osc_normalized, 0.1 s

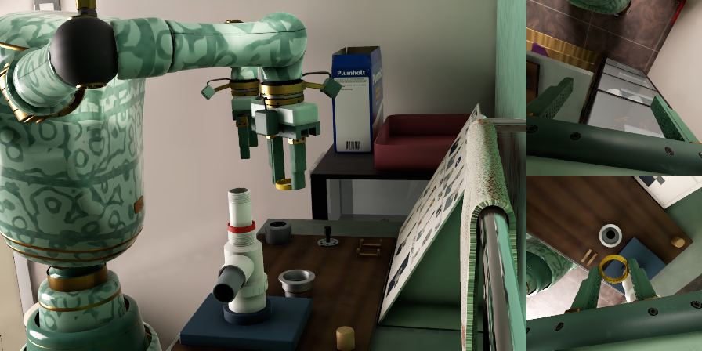R 507 -303 215, 1 1 -100, 71 -71 0, 39. L 364 192 153, 0 0 -100, 0 100 0, 110. Base. Camera 634 -1375 514, -15 95 -26, 99 14 -6

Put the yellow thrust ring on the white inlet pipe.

[-0.065, -0.109, 0.073, 0.000, 0.000, 0.000, 0.47, 0.000, 0.000, 0.000, 0.000, 0.000, 0.000, -1.00, 0.000, 0.000, 0.000]
